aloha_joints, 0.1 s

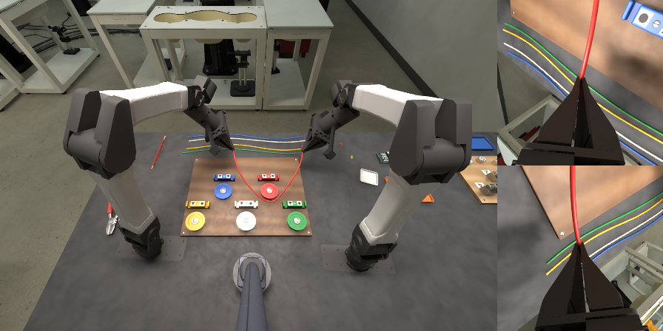R joints 7 15 99 53 59 13, 385 -164 92, 11 53 -84, 2 85 53, 3. L joints 19 13 102 45 63 34, 374 88 100, 15 -53 -84, -13 83 -55, 3. Camera -87 4 636, 59 3 -81, 6 -100 0
[0.329, 0.222, 1.781, 0.786, 1.100, 0.588, 0.04, 0.121, 0.266, 1.736, 0.932, 1.035, 0.234, 0.04]

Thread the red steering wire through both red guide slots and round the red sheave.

[0.329, 0.224, 1.781, 0.776, 1.099, 0.587, 0.00, 0.121, 0.271, 1.732, 0.927, 1.035, 0.234, 0.00]
